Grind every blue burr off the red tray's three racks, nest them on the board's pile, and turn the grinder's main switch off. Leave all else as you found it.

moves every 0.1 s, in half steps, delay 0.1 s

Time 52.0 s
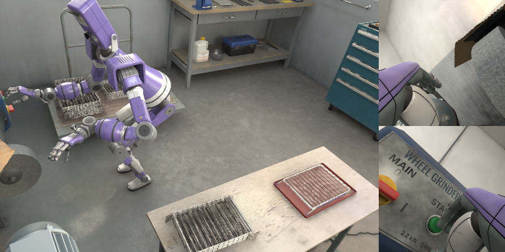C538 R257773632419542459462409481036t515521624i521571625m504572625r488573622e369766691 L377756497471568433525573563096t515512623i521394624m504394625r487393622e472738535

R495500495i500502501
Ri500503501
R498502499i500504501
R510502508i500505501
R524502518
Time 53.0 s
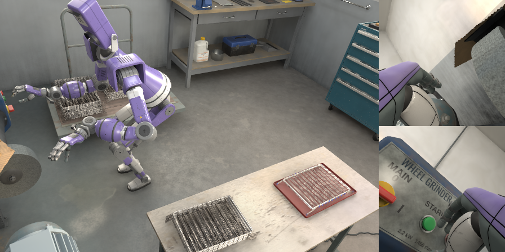C538 R264773637419542459462409481037t515521624i521574626m504572625r488573622e378767698 L377756497471568433525573563096t515512623i521394624m504394625r487393622e472738535

R529500521
R516500512
hold
hold
hold
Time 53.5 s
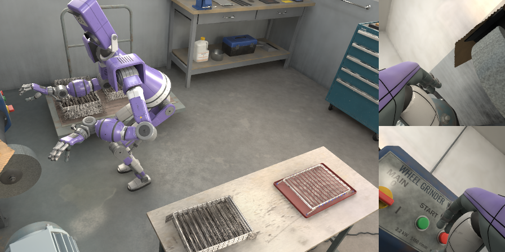C538 R272773643419542459462409481036t515521624i521572626m504572625r488573622e384766702 L377756497471568433525573563096t515512623i521394624m504394625r487393622e472738535

hold
hold
hold
hold
R497502503499500496500
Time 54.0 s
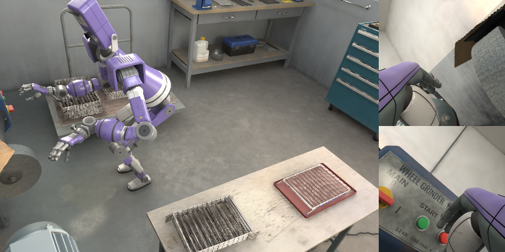C538 R272773643419542459462409481036t515521624i521572626m504572625r488573622e384766702 L377756497471568433525573563096t515512623i521394624m504394625r487393622e472738535

R492508510499500490500
R489514522499500482500
R488524530498498469500
R487528537497496459500
R490528538495492452500e476472550
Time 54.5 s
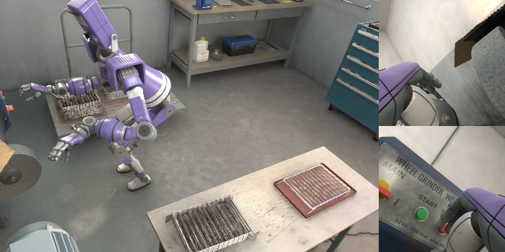C538 R271775646423549459454413482036t515521624i521572626m504572625r488573622e383764705 L377756497471568433525573563096t515512623i521394624m504394625r487393622e472738535

R501524535495488445500e475466554
R518518526494480439500e475462554
R534506520493476438500e473458553
R553494510493468436500e471452554
R569478502493462436500e469448552
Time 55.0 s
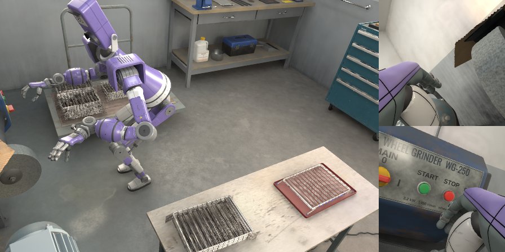C538 R273782654459576449422442477036t515521624i521572626m504572625r488573622e377756719 L377756497471568433525573563096t515512623i521394624m504394625r487393622e472738535

R582462496491456438500e466446549
R590450496493454444500e468448542
R593440497495454450500
R591436500496454455500
R586436503496456462500
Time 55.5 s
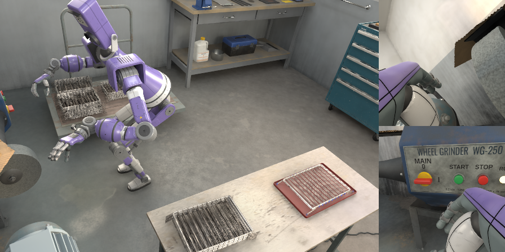C538 R295774654522578442415485449036t515521624i521572626m504572625r488573622e369742730 L377756497471568433525573563096t515512623i521394624m504394625r487393622e472738535

R571444508498464469500
R554458508498472478500
R535470507498480486500
R516486504
hold
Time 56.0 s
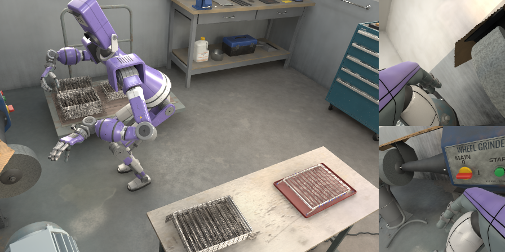C538 R316759656560566454436505424036t515521624i521572626m504572625r488573622e365735734 L377756497471568433525573563096t515512623i521394624m504394625r487393622e472738535

hold
hold
hold
hold
hold
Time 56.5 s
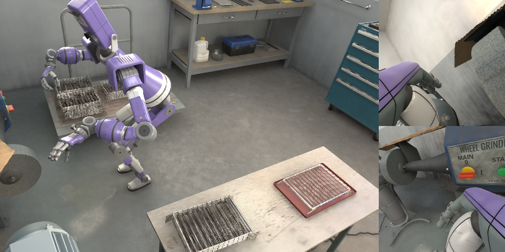C538 R316758656561565455436506423036t515521624i521572626m504572625r488573622e365735735 L377756497471568433525573563096t515512623i521394624m504394625r487393622e472738535

hold
hold
hold
hold
hold
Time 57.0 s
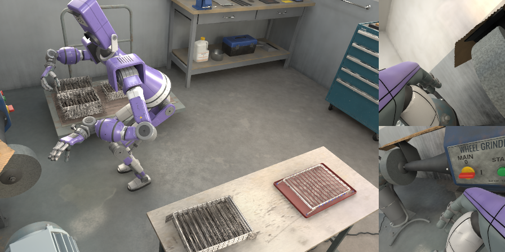C538 R316758656561565455436506423036t515521624i521572626m504572625r488573622e365735735 L377756497471568433525573563096t515512623i521394624m504394625r487393622e472738535

hold
hold
hold
hold
hold
